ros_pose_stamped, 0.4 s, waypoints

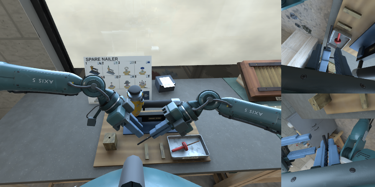R 328 -64 201, -19 80 -57, -27 -60 -75, 4. L 333 -10 222, -26 -60 -75, 95 -1 -32, 28. Base. Head -3 42. Camera 113 -4 592, 74 -4 -67, -5 -100 0
right_pose: {position: {x: 0.3279, y: -0.0643, z: 0.2006}, orientation: {x: -0.883, y: 0.077, z: 0.147, w: 0.440}}
right_gripper: {position: 0.0043}
left_pose: {position: {x: 0.3331, y: -0.0099, z: 0.2221}, orientation: {x: 0.627, y: 0.696, z: -0.332, w: 0.114}}
left_gripper: {position: 0.0284}
base: {forward: 0.0000, left: 0.0000, turn_left: 0.000}
head: {pan: -0.052, tilt: 0.739}

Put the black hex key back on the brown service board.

right_pose: {position: {x: 0.3278, y: -0.0642, z: 0.2007}, orientation: {x: -0.883, y: 0.077, z: 0.147, w: 0.440}}
right_gripper: {position: 0.0004}
left_pose: {position: {x: 0.3258, y: -0.0275, z: 0.1999}, orientation: {x: 0.627, y: 0.694, z: -0.333, w: 0.118}}
left_gripper: {position: 0.0254}
base: {forward: -0.0002, left: 0.0001, turn_left: 0.000}
